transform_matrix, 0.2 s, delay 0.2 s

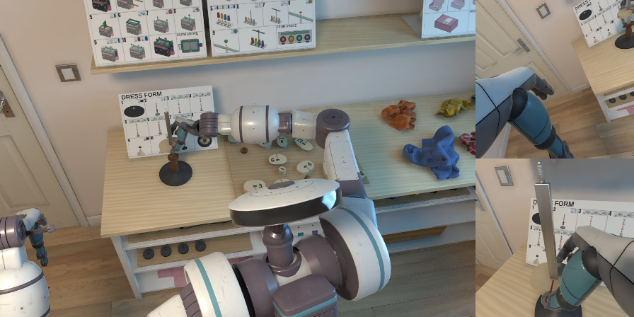R 881 96 994, 8 57 -82, 99 -11 2, 44, tips 21 15 153, 21 102 155, 9 56 78. L 503 597 1106, 0 0 -100, -100 0 0, 119, tips 22 14 152, 30 -130 154, 6 -130 154. Base. Camera -305 301 2150, 63 -27 -73, -38 -92 1
right matrix: 0.079 0.994 0.081 0.881 0.816 -0.112 0.567 0.096 0.572 0.022 -0.820 0.994; gripper: 0.044; thumb: 0.021 0.015 0.153; index: 0.021 0.102 0.155; middle: 0.009 0.056 0.078
left matrix: -0.002 -1.000 0.002 0.503 -1.000 0.002 -0.003 0.597 0.003 -0.002 -1.000 1.106; gripper: 0.119; thumb: 0.022 0.014 0.152; index: 0.030 -0.130 0.154; middle: 0.006 -0.130 0.154
base: 0.000 0.000 0.000

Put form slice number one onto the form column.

right matrix: 0.080 0.993 0.083 0.880 0.815 -0.113 0.568 0.096 0.573 0.023 -0.819 0.933; gripper: 0.028; thumb: 0.021 0.030 0.152; index: 0.023 0.087 0.154
left matrix: -0.001 -1.000 0.001 0.503 -1.000 0.001 -0.003 0.597 0.003 -0.001 -1.000 1.106
